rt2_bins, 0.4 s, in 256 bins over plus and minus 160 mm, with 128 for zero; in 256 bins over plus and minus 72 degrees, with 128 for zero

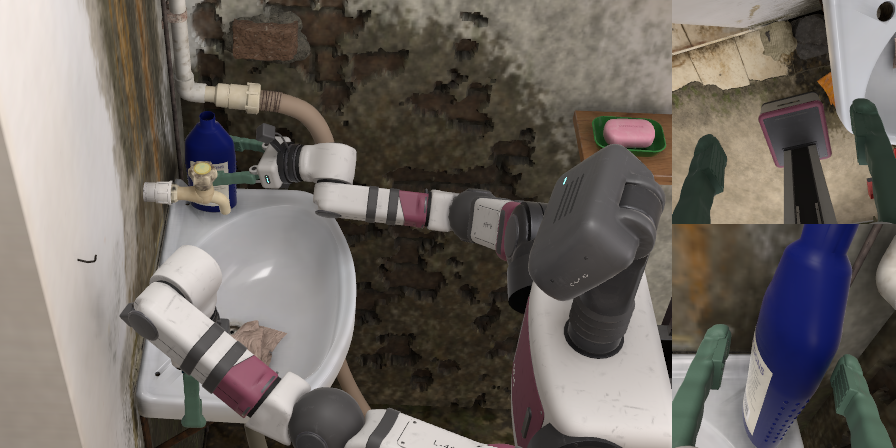R 558 -571 953, 94 -25 -24, -26 -97 -1, 83. L 530 -59 1018, 0 0 -100, 0 -100 0, 100. Camera 353 800 2209, 0 -70 -71, -100 -3 3

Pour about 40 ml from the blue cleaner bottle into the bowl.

0 149 122 128 128 128 128 44 128 128 128 128 128 128 0
